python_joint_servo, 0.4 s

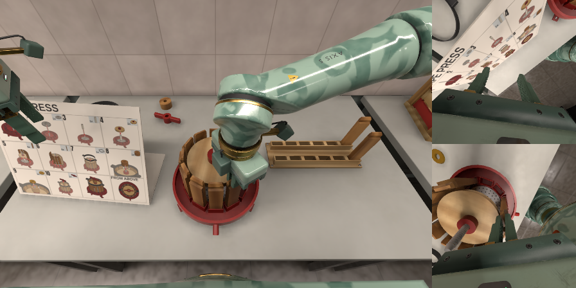R joints 108 19 -108 123 -111 86 -44, 320 -43 1051, 0 0 -100, -87 -50 0, 7. L joints 102 73 -87 112 138 -122 23, 403 373 1139, 0 -1 -100, -85 -52 1, 61. Torso joints 403. Base. Head -1 52. Camera 120 -1 1433, 62 -1 -79, -1 -100 0
right.servo_j([1.878, 0.333, -1.878, 2.144, -1.938, 1.499, -0.760])
right.gripper.move(0.007)
left.servo_j([1.772, 1.275, -1.513, 1.950, 2.414, -2.130, 0.396])
left.gripper.move(0.061)
torso.move(0.403)
base.move(0.000, 0.000, 0.000)
head.move(-0.014, 0.906)

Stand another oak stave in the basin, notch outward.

right.servo_j([1.876, 0.332, -1.881, 2.142, -1.940, 1.497, -0.761])
right.gripper.move(0.024)
